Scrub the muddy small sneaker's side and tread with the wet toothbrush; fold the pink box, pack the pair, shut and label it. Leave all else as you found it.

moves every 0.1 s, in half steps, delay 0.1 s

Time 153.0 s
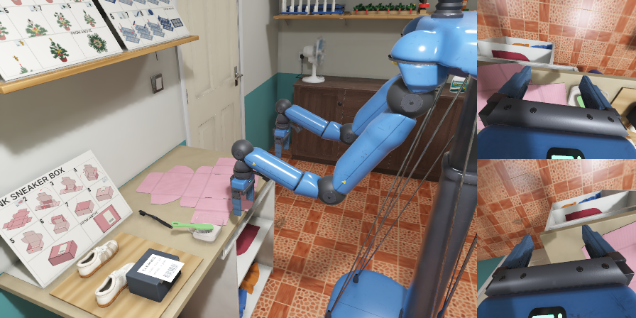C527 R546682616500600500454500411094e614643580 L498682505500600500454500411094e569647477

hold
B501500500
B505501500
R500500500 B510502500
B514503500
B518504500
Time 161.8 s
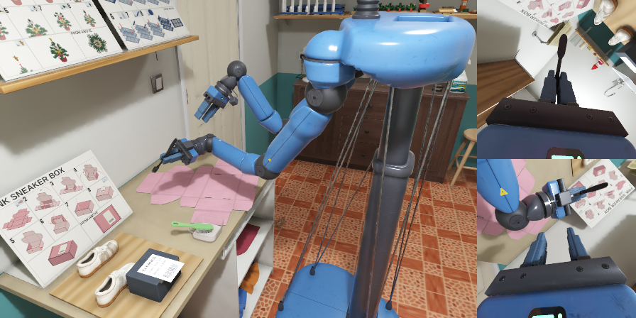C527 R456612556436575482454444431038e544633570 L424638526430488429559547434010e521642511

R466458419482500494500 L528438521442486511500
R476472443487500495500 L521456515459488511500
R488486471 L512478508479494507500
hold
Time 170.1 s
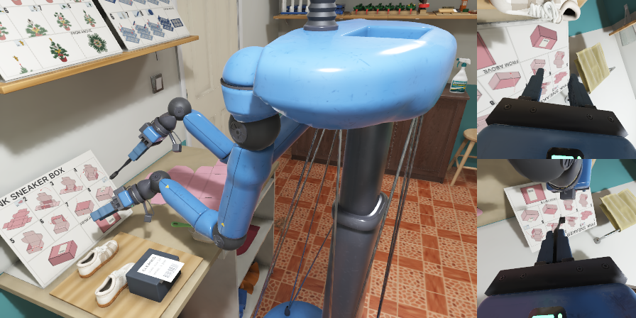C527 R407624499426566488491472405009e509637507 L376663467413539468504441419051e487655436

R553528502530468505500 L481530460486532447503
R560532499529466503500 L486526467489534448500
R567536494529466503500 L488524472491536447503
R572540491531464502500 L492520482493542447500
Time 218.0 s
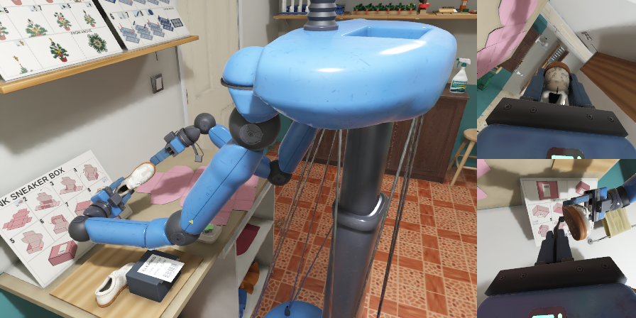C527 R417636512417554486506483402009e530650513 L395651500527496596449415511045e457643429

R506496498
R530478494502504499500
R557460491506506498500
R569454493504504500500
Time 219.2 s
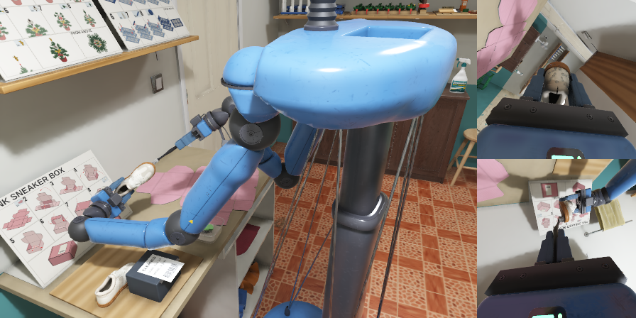C527 R441620511417554491501486401009e537653512 L395651500528496596449415511045e456643429

R426546501
R419552497498496501500
R419552497496494502500
R421552503492490501500
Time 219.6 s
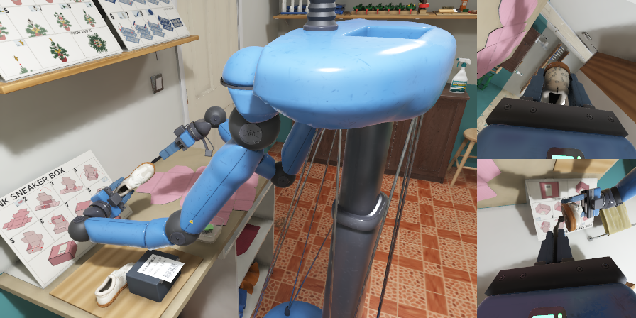C527 R425631511417555490503485401009e534652512 L395651500528496596449415512045e457643429

R422552507490486502500
R438546507493488503500
R460532504494492502500
R496502500498498501500
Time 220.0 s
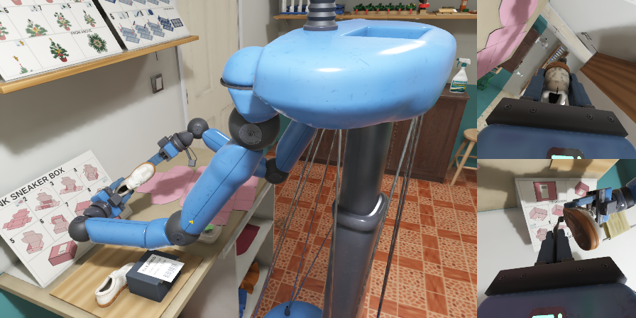C527 R410641512418553480510480403009e528649514 L395652500527497596449415512045e457643429

R529476497502504499500
R557458491506508500500
R576446490508510499500
R582444494504506498500
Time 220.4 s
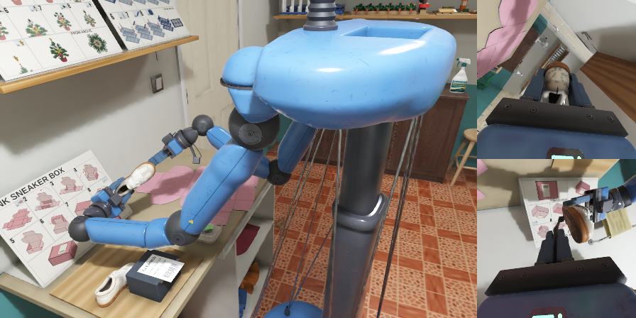C527 R418635512417554486505483402009e530650513 L395651500528496596449415511045e457643429

R579446497502504499500
R578450500
R576452501
R563462495
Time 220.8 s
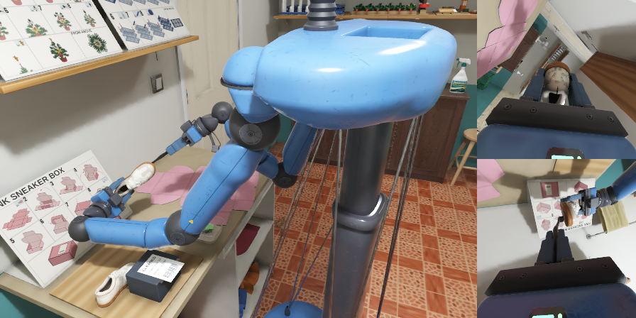C527 R435624511417555491501485401009e535652512 L395651500528496596449415511045e457643429

R542474491
R507494497
R471516503
R441534503
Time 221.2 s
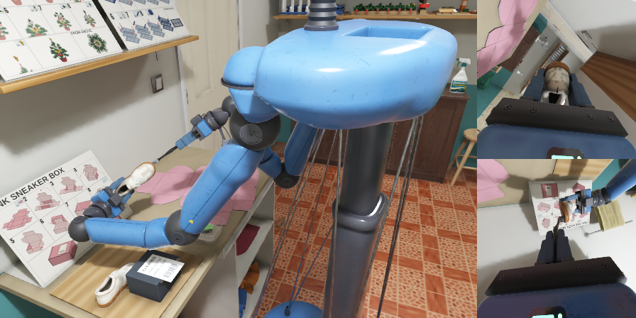C527 R441620511417555491501486401009e537653512 L395651500528496596449415511045e456643429

R426544501
R420550497498496501500
R419552497496494502500
R419554504494490502500
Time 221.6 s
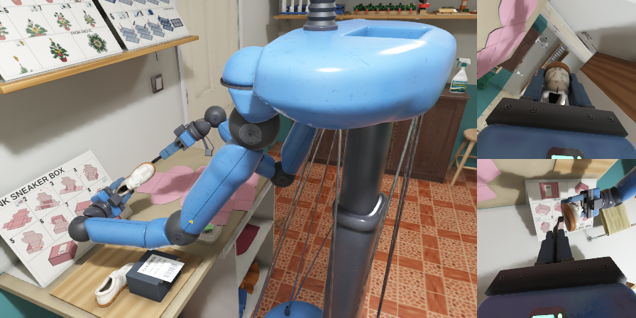C527 R425630511417555489503485401009e533652512 L395651500528496596449415512045e457643429

R422554507493488503500
R438544507491488504500
R460532504494492502500
R496504500498498501500
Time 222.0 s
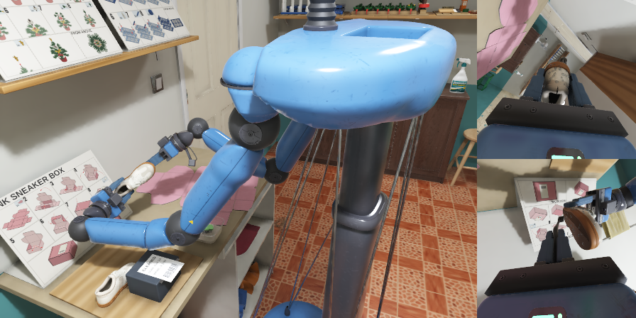C527 R410641512418553480511480403009e528649514 L395652500527497596449415512045e457643429

R529476497502504499500
R557456491506508500500
R576446490508510499500
R582446494506508498500
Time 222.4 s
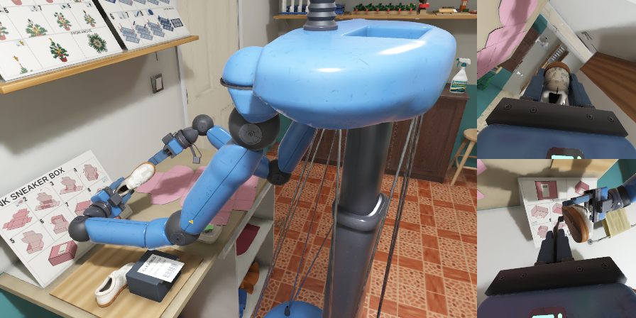C527 R418635512417554486506483402009e530650513 L395651500528496596449415511045e457643429

R579446497502504499500
R578448500
R576452501
R563462495
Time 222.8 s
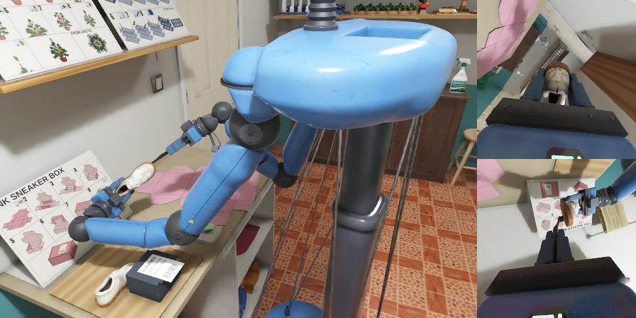C527 R435624511417555491501486401009e535652512 L395651500528496596449415511045e457643429

R543476493
R506496498
R479510502
R496502500
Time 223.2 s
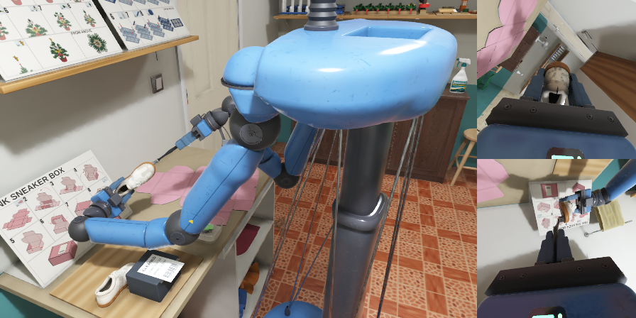C527 R441620511417555491502485401009e537653512 L395651500528496596449415511045e456643429

R521488493
R523486493
hold
hold
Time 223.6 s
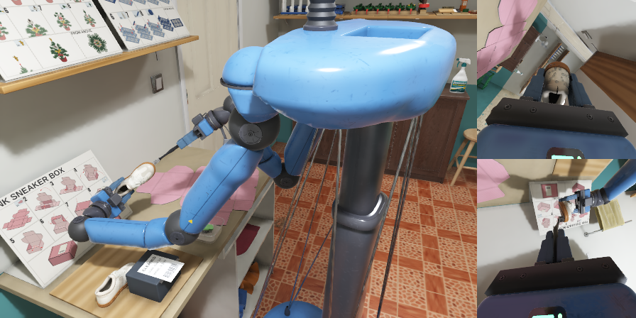C527 R444619510417555491501486401009e537653512 L395651500528496596449415511045e456643429

hold
R481510501
R461520506
R441534505
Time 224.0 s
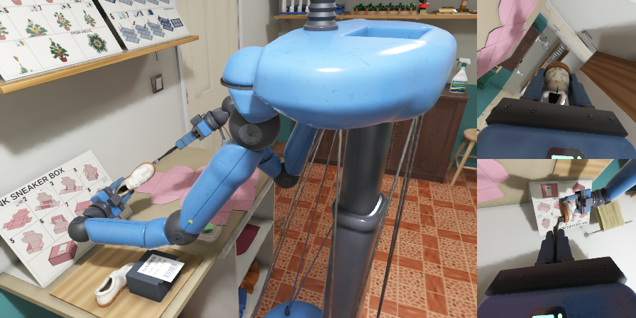C527 R441620511417555491501486401009e537653512 L395651500528496596449415511045e456643429

R428544500
R420550497498496501500
R419552499496496502500
R419554504494490502500
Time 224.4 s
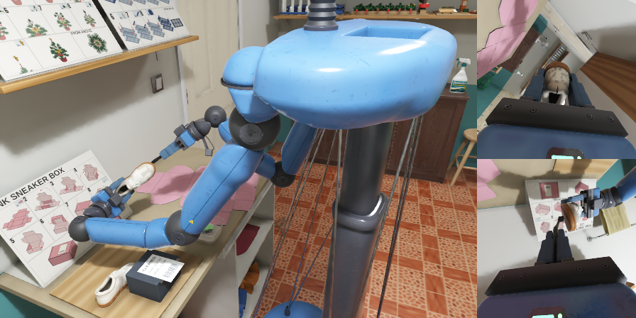C527 R425630511417555489503485401009e533652512 L395651500528496596449415512045e457643429

R422554507493486503500
R438544507491488504500
R460530504494492502500
R497502499498498501500
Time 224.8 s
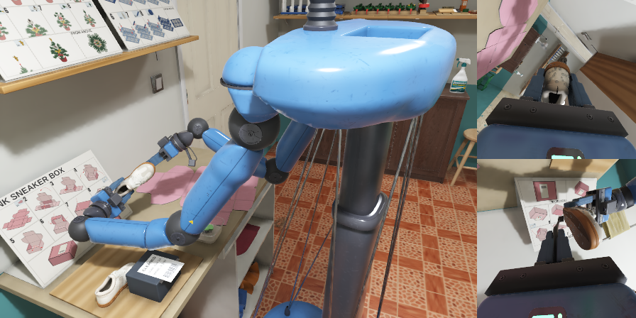C527 R410641512418553480511480403009e528649514 L395652500527497596449415512045e457643429

R523482497502504499500
R507496497500500500500
R482514499496494502500
R494504500498496501500
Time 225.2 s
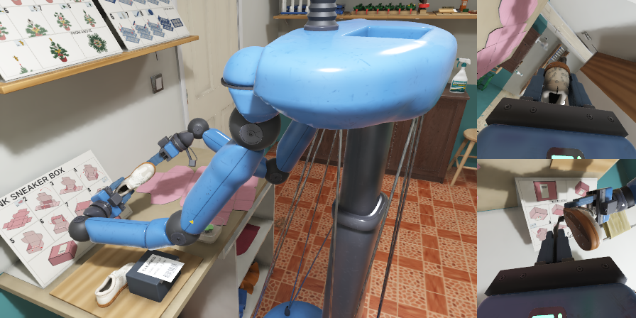C527 R410641512417553481510480402009e528649514 L395651500527497596449415511045e457643429

R523480499502504499500
R556460494506508498500
R578446489508510499500
R583442491506510500500
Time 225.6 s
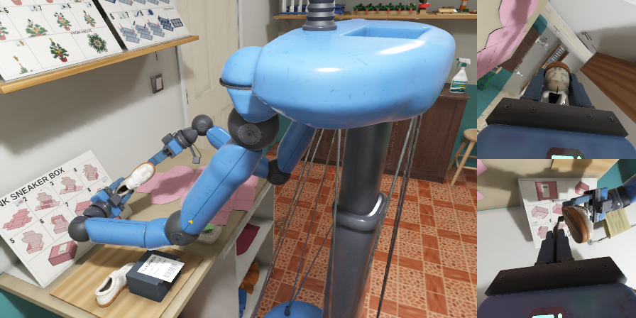C527 R417636512417554486506483402009e530650514 L395652501528496596449415512045e457643429

R581444496
R579448502
R572454502499500498500
R546472500
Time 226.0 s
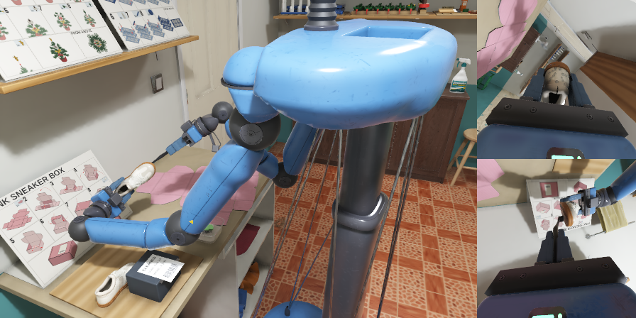C527 R435624511417554490502485401009e536652512 L395651500528496596449415511045e457643429

R516490497
hold
hold
R520488496
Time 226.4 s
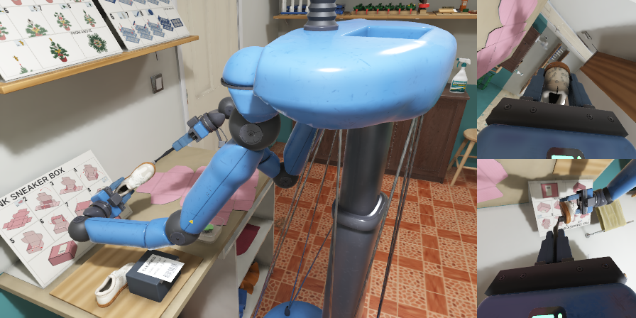C527 R439621511417555490502485401009e536653512 L395651500528496596449415511045e456643429

R534480494
R513492499
R476512504
R443532504
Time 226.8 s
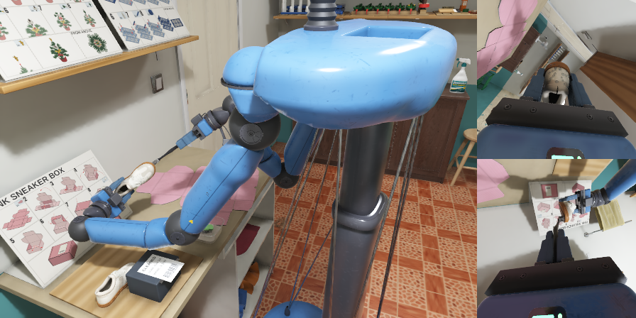C527 R442620511417555490502485401009e537653512 L395651500528496596449415511045e456643429

R426546501
R420552497499496503500
R420552497496494502500
R421552503493490503500
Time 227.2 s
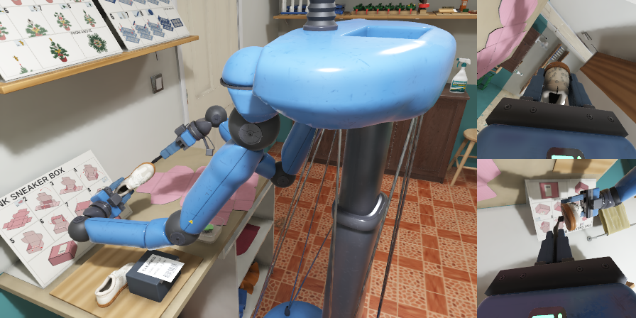C527 R426630511417555489503485401009e534652512 L395652500528496596449415512045e457643429

R423552508491488504500
R438546507492488501500
R460532504494492502500
R496502500498498501500
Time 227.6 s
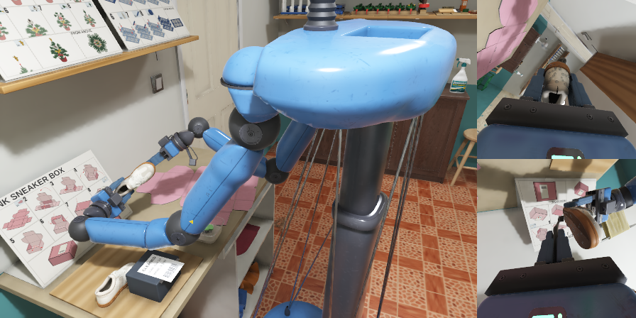C527 R410641513418553480511480403009e528649514 L395652500527497596449415512045e457643429

R529476497502504499500
R557456491506508500500
R576446490508510499500
R582446494506508498500
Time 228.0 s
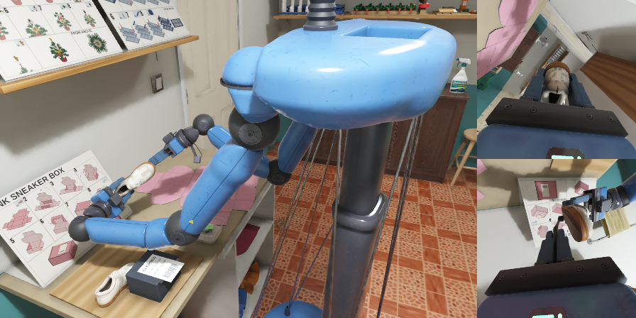C527 R418635512417554485506483402009e530650514 L395651500528496596449415512045e457643429

R582446498502504499500
R581448501
R576452501500500500500
R561462496
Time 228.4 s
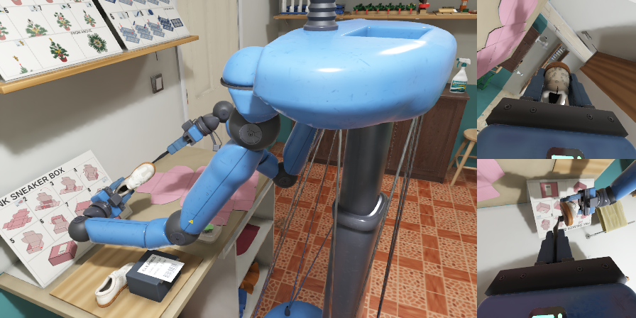C527 R436623512417554490502485401009e536653512 L395651500528496596449415511045e457643429

R543474493
R507496497
R479510502
R494502500
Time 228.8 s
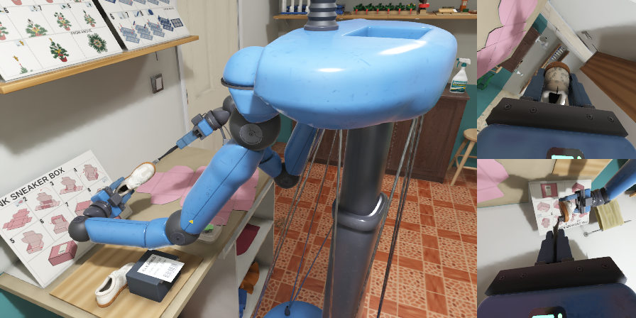C527 R442620511417555490502485401009e537653512 L395651500528496596449415511045e456643429

R519490494
R507498497
R475514502
R444532502
